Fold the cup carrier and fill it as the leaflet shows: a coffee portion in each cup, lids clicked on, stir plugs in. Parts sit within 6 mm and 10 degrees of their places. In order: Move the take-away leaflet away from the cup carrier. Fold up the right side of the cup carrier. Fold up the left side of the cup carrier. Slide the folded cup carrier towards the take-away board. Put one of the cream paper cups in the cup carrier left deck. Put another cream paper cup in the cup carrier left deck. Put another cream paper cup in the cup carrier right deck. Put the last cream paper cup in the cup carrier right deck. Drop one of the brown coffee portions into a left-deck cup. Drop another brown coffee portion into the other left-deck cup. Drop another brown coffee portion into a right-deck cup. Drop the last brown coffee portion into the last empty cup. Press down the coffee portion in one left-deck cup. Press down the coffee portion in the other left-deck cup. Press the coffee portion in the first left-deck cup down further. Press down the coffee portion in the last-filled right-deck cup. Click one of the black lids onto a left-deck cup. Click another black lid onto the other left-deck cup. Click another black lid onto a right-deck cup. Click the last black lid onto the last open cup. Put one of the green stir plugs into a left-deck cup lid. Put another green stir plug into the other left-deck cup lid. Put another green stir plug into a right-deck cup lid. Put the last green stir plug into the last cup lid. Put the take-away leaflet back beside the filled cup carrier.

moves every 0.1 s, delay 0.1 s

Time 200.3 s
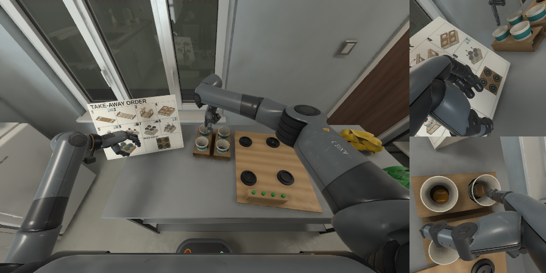C549 R520620373547575454461564566060t583515605i533642597m506540564r487538559e563557310 L419625343521597513440524423044t517483624i526423624m506423624r485423621e403605234 E500549

Ri500502497
R500499497
R499499485e515497499
R498500471i500502497
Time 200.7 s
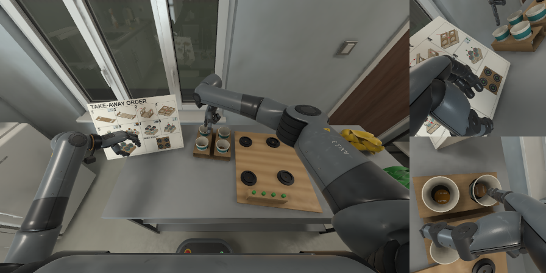C549 R519620371547575454461564566060t583515605i533643596m506540564r487538559e564557310 L419626343521597513440524423044t517483624i526423624m506423624r485423621e403605234 E500549

R498500458i500503496
R497500452
R497499458499500501500
R497499470i500501498
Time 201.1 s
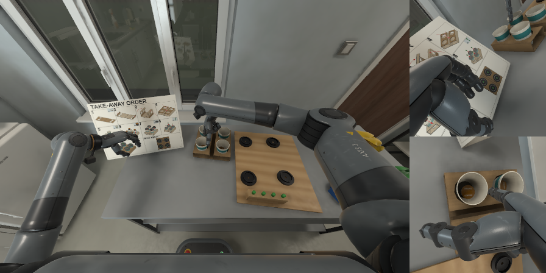C549 R518620354547576455461564566061t583515605i534645595m506540564r487538559e577557308 L419626343521597513440524423044t517483624i526423624m506423624r485423621e403605234 E500549

R498500484
hold
Ri500503496
hold
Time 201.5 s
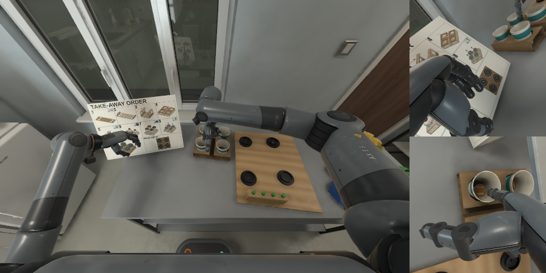C549 R518620348547576454461564566060t583515605i533643596m506540564r487538559e582558306 L419626343521597513440524423044t517483624i526423624m506423624r485423621e403605234 E500549

R501501500
R501509504i500501499
R501519507e495503501
R500525506e493507501
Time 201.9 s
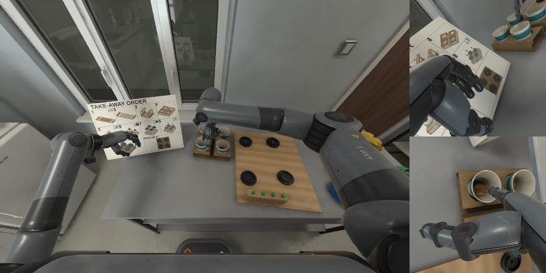C549 R518623349547575454461564566061t583515605i534645594m506540564r487538559e581559306 L419626343521597514440524423044t517483624i526423624m506423624r485423621e403605234 E500549

R500527503
R500527500
R501523499
R500517499
